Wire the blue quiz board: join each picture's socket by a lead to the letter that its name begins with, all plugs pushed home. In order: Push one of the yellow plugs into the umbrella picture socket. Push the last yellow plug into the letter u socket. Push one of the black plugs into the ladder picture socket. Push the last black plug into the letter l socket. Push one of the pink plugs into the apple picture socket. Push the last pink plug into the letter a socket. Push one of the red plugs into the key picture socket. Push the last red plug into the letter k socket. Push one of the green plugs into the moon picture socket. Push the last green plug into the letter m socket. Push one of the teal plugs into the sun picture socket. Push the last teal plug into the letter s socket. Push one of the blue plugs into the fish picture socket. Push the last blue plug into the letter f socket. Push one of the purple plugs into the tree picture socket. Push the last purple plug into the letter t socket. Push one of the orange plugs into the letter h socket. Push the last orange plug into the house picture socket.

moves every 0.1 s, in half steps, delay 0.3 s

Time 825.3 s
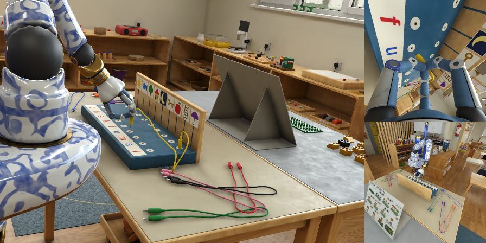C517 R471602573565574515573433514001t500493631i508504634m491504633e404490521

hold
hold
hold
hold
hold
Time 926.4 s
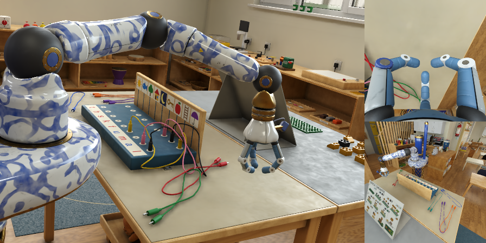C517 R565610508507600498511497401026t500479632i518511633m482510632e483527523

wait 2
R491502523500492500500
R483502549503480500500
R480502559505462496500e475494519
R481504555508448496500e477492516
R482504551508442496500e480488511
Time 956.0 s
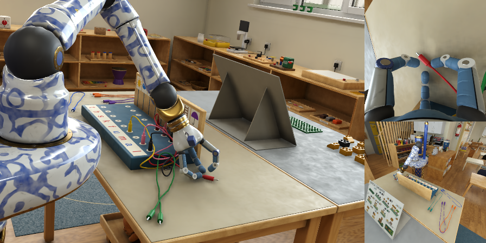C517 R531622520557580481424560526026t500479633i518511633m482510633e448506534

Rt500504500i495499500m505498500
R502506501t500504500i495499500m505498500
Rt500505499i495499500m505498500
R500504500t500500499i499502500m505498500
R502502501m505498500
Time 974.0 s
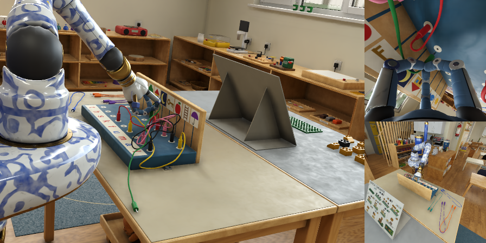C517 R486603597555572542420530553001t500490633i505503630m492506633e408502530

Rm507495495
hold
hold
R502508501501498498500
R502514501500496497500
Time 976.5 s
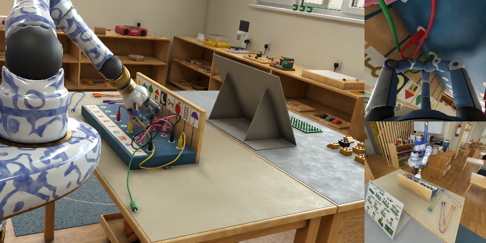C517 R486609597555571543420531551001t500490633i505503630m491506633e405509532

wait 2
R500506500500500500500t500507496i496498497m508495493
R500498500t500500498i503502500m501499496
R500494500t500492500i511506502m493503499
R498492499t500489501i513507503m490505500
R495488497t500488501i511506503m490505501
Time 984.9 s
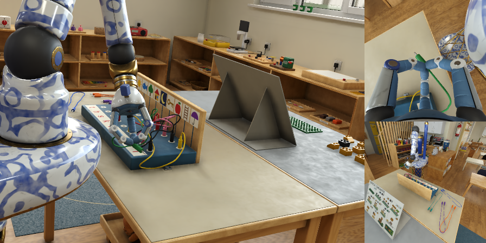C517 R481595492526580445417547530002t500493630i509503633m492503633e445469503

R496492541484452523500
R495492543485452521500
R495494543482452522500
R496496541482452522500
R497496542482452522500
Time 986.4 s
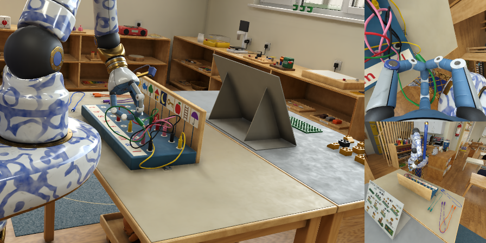C517 R478588529546576454462470413002t500493630i509503633m492503633e446474510

R499500550476454517500
R499502553473454518500
R500506556473454518500
R499514558473456518500
R498520555472456515500
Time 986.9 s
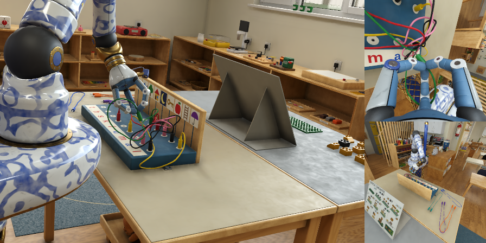C517 R478588542552574457508446416002t500493630i509503633m492503633e448480516

R498536548472454515500
R500552539472456515500
R500556527479466512500
R499548516487480508500
R498528506495490504500
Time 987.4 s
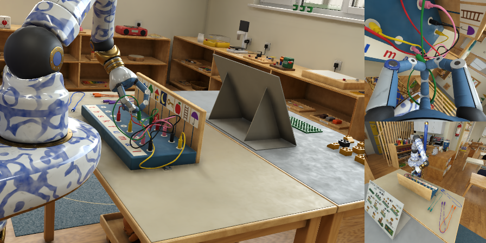C517 R478593558557571460548431446002t500493630i509503633m492503633e450491525

Rt500502499i491497494m509496494
R500500500t500501500i492497495m508497495
hold
hold
hold
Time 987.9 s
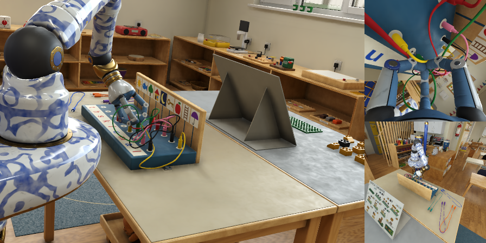C517 R478603562559571462561429464002t500493630i509503633m492503633e451500530

hold
R496502499502500501500
R494504498503500502500
R497504498
R501506496
R501506496
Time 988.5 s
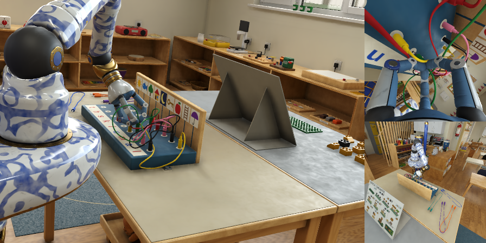C517 R477604562559572463561430463002t500492630i509503633m492503633e451500530

R501506496
R501506498
R502506501
R499504502
Rt500502499i491497494m509496494
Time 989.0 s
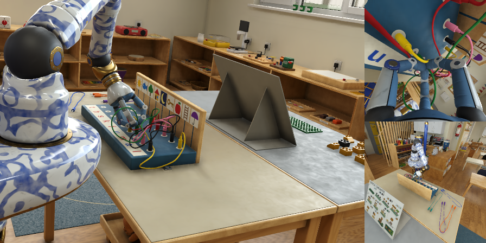C517 R477605561559572463562431463002t500492630i509503633m492503633e451500530

R500502500t500503499i490496494m510496493
Rt500504498i489496493m511495492
R500504500
R500506500i489495492
R500510500
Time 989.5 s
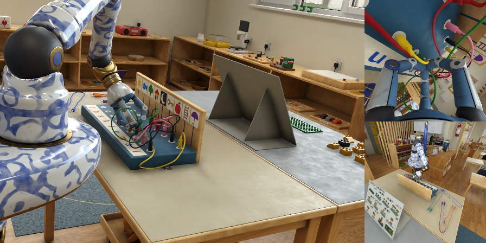C517 R477606561559572463562431463002t500493630i509504633m492503633e451500530

R500514500
R500514500
R500516500
R500518500
R501518498
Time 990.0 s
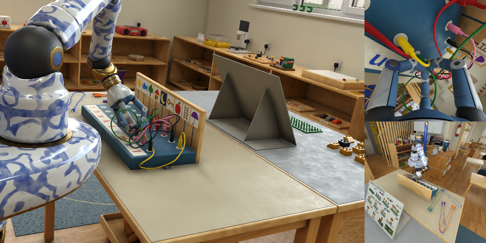C517 R477607561559572463561430463001t500494630i509504633m492504633e451501531

R501514498500500500500
hold
hold
R501504498500500500500
R500496500t500498500i494496495m506496495
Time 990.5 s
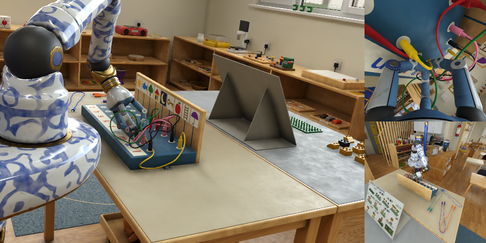C517 R477609561559572463561430463002t500494630i509505633m492505633e451503531

R497494500t500491502i502502498m497502498
R497492500t500486503i508506500m491506500
R493488503i509507500m490507500
R492482504t500492501i508505501
R490474508t500497500
R487466508i501501500
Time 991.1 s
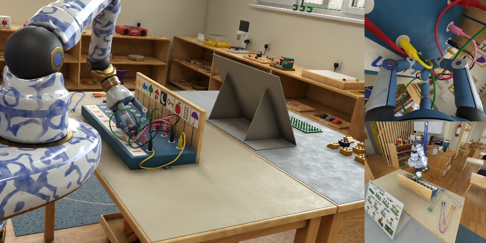C517 R476608561559572463561430463009t500486631i511506631m490506631e451502531

R491456506
R496448502
R500440500
R501436498
R501440498
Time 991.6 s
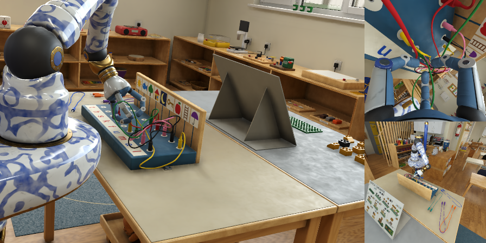C517 R474600563559572464561430463027t500479632i518511632m482510632e449498529

R500452500
R500474500
R500492500
hold
hold
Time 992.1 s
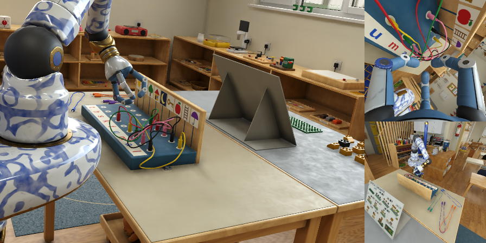C517 R474584563559572464561430463027t500479632i518511632m481511632e449488523

hold
B501502500
B502506500
B504511500
B505515500
B507520500
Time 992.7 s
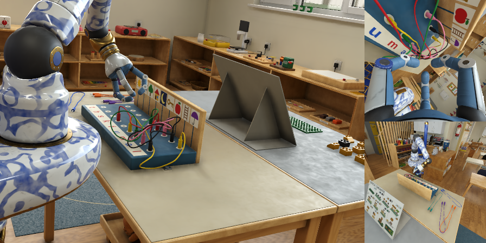C517 R473583564559572463561430463027t500479632i518511632m481511632e449488523

B509525500
B511529500
B512533501
B513538501
B515542500
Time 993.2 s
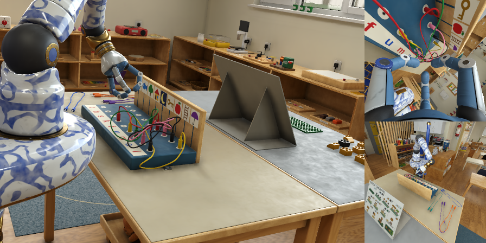C517 R468583574559572463561430463027t500479632i518511632m481511632e444488532

B516546500
B517549500
B519552500
B520555500
B520558501
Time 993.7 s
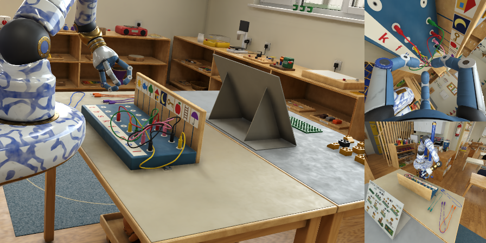C517 R457583595559572464561430463027t500479632i518511632m481511632e433488552

B521560501
B522562500
B523564500
B523565500
B523565501
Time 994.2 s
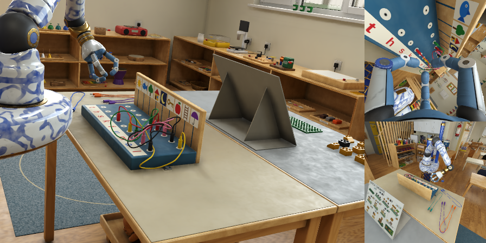C517 R441583625560572464561430463027t500479632i518511632m481511632e418488581

B524566501
B524566500
B523566500
B523566500
B523564501
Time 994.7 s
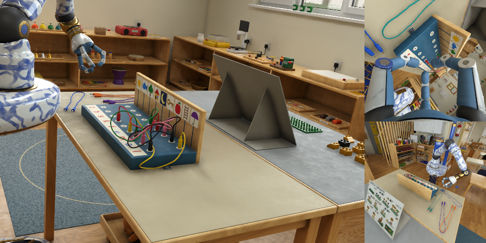C517 R423583659560572464561430463027t500479632i518511632m481511632e400488615

B523564501
B522561500
B521560500
B520558501
B519555500
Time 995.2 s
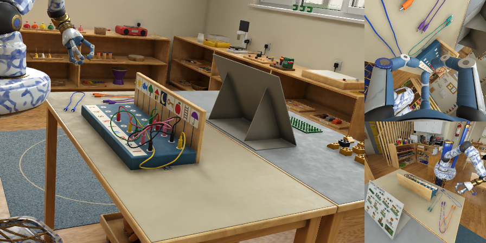C517 R405583692560572464561430463027t500479632i518511632m481511632e382488648

B518551500
B518549500
B516545501
B514541501
B513537500
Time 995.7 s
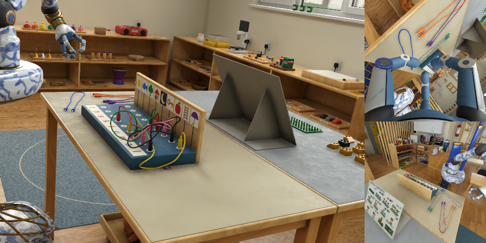C517 R390583720560572464561430463027t500479632i518511632m481511632e367488677

B512533500
B511529500
B509524500
B507519500
B505514500
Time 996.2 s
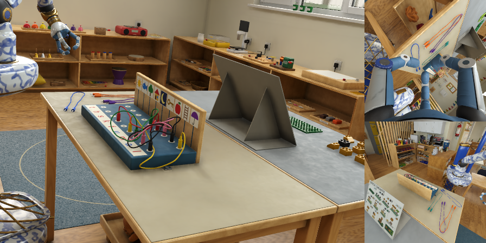C517 R379583740560572464561430463027t500479632i518511632m481511632e356488698

B503510500
B502505500
hold
hold
hold
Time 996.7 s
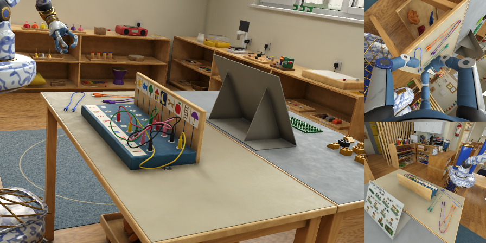C517 R375583748560572464561430463027t500479632i518511632m481511632e351488707

R504500498
R522506486504502498500
R541514473510508497500
R562520461523516492500
R575524453535524488500
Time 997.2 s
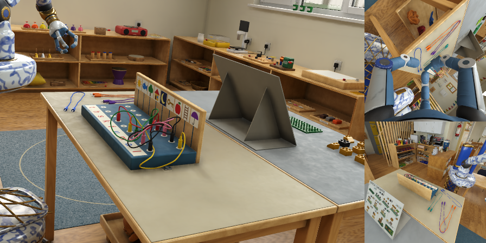C517 R376583747560572464561430463027t500479632i518511632m481511632e351488707

R578524450543530489500
R576522451545532488500
R571520455545532488500
R567518457544532490500
R563518459545532493500
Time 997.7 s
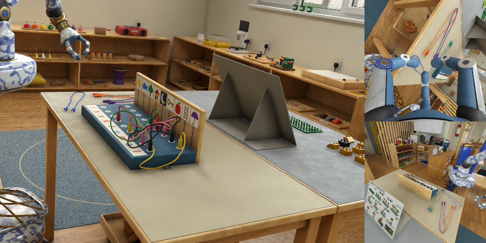C517 R395590736560575473544440433027t500479632i518511632m481511632e357482700

R563518459545534493500
R563516459545534495500
R561516460545534495500
R559516459544534497500
R559516461544534500500
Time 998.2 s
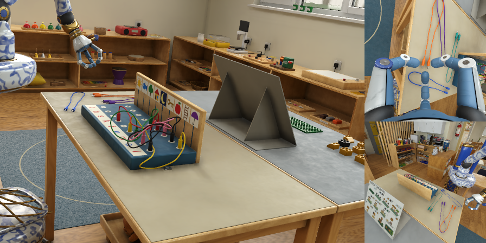C517 R413595725560579486513473405027t500479632i518511632m481511632e361477693

R561516460546534501500
R562518458545534503500
R562518458544536504500
R563518456544536504500
R566518456544536504500
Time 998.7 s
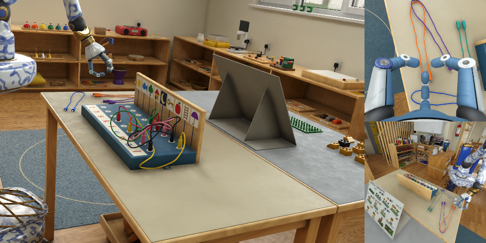C517 R430600715559581501481515403027t500479632i518511632m481511632e367476688

R569518456544536507500
R571520452545534510500
R575522450545534510500
R579522448542534510500
R578522450539530511500
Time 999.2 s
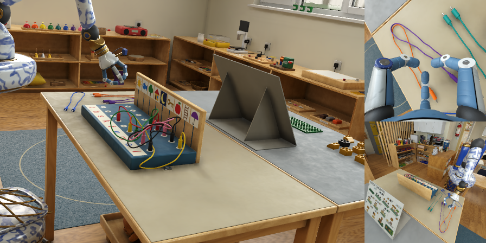C517 R448606703556581514449547428027t500479632i518511632m481511632e386480673

R566518456529522508500
R552514466519512504500
R529508484509506501500
R512502494503502500500
R502498501
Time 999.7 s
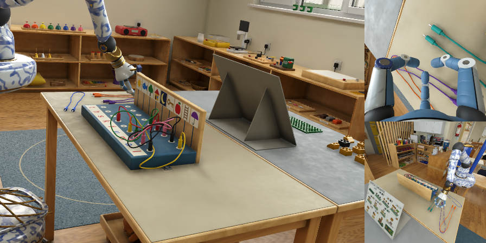C517 R467612691554581525429559462027t500479632i518511632m481511632e403491646

hold
hold
hold
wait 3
R499500502
hold
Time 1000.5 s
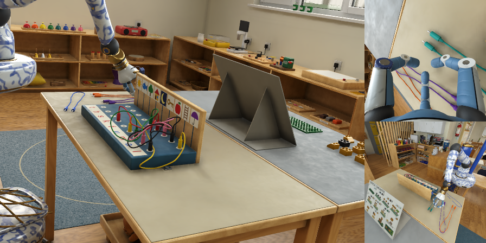C517 R469612689554580526428560465027t500479632i518511632m481511632e405493641

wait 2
R511508495500498500500
R523518492
R530526489500496500500
R529528491500496500500
R520528497500496500500
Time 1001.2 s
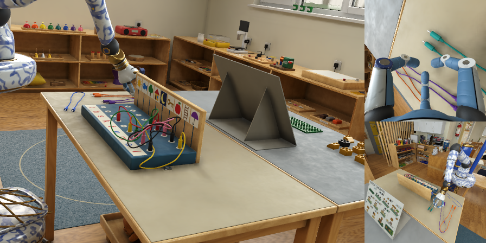C517 R469613690554580526428560465027t500479632i518511632m481511632e406494641

R510528503
R506522502
R503518502t500503500i498498500m502499500
R503510502t500506500i496497500m504498500
R502506501
